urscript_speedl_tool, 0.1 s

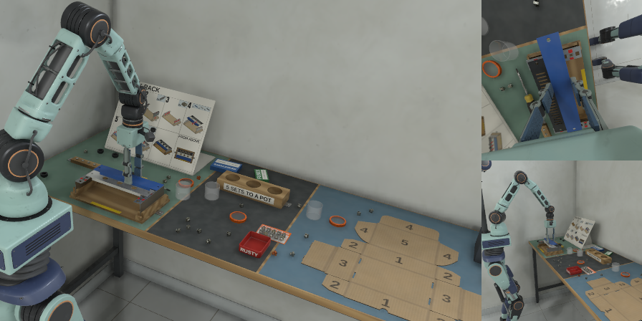R -282 842 1492, 0 100 0, -41 0 -91, 43. Base. Camera 962, 4 45 89, 100 -9 0

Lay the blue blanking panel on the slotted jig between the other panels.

speedl(in_tool([0.000, 0.000, 0.000, 0.00, 0.00, 0.00]), a=5)
rq_move(193)
set_base([-0.012, 0.033, 0.00])
